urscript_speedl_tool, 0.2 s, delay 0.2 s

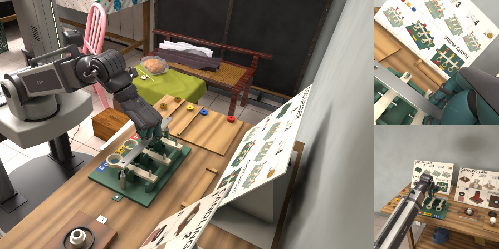R -62 542 625, 1 100 0, 90 -1 -45, 17, tips 15 30 122, 23 62 123, 6 62 122, -8 28 64, -17 31 56. Base. Camera 658, 6 61 79, 100 -9 0

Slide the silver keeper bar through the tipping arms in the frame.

speedl(in_tool([0.000, 0.000, 0.000, 0.00, 0.00, 0.00]), a=5)
rq_move(249)
set_thumb([0.000, 0.000, 0.000])
set_index([0.000, 0.000, 0.000])
set_middle([0.000, 0.000, 0.000])
set_ring([0.000, 0.000, 0.000])
set_little([0.000, 0.000, 0.000])
set_base([0.000, 0.000, 0.00])
